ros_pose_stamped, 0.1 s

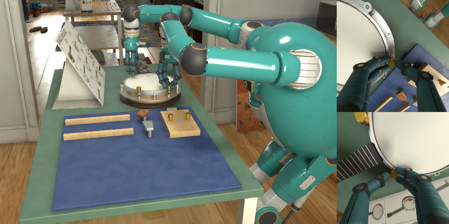R 595 -245 89, 1 0 -100, 31 95 0, 11, tips 0 -15 145, 12 12 146, -12 13 147. L 461 -52 88, 0 0 -100, -63 77 0, 10, tips 0 15 145, 12 -13 146, -12 -12 146. Base. Camera 601 1279 568, -9 -91 -41, -99 10 0
right_pose: {position: {x: 0.5954, y: -0.2448, z: 0.0888}, orientation: {x: 0.157, y: 0.988, z: 0.002, w: 0.002}}
right_gripper: {position: 0.0107}
right_thumb: {thumb_x: 0.0000, thumb_y: -0.0150, thumb_z: 0.1453}
right_index: {index_x: 0.0115, index_y: 0.0125, index_z: 0.1463}
right_middle: {middle_x: -0.0115, middle_y: 0.0131, middle_z: 0.1467}
left_pose: {position: {x: 0.4609, y: -0.0516, z: 0.0876}, orientation: {x: -0.337, y: 0.941, z: 0.002, w: 0.001}}
left_gripper: {position: 0.0105}
left_thumb: {thumb_x: 0.0000, thumb_y: 0.0147, thumb_z: 0.1452}
left_index: {index_x: 0.0115, index_y: -0.0133, index_z: 0.1457}
left_middle: {middle_x: -0.0115, middle_y: -0.0124, middle_z: 0.1458}
base: {forward: 0.0000, left: 0.0000, turn_left: 0.000}

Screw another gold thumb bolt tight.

right_pose: {position: {x: 0.5955, y: -0.2449, z: 0.0882}, orientation: {x: 0.132, y: 0.991, z: 0.002, w: 0.002}}
right_gripper: {position: 0.0161}
right_thumb: {thumb_x: 0.0000, thumb_y: -0.0168, thumb_z: 0.1452}
right_index: {index_x: 0.0115, index_y: 0.0161, index_z: 0.1462}
right_middle: {middle_x: -0.0115, middle_y: 0.0161, middle_z: 0.1467}
left_pose: {position: {x: 0.4604, y: -0.0515, z: 0.0877}, orientation: {x: -0.361, y: 0.933, z: 0.002, w: 0.001}}
left_gripper: {position: 0.0150}
left_thumb: {thumb_x: 0.0000, thumb_y: 0.0169, thumb_z: 0.1451}
left_index: {index_x: 0.0115, index_y: -0.0147, index_z: 0.1456}
left_middle: {middle_x: -0.0115, middle_y: -0.0143, middle_z: 0.1457}
base: {forward: -0.0001, left: 0.0000, turn_left: 0.000}
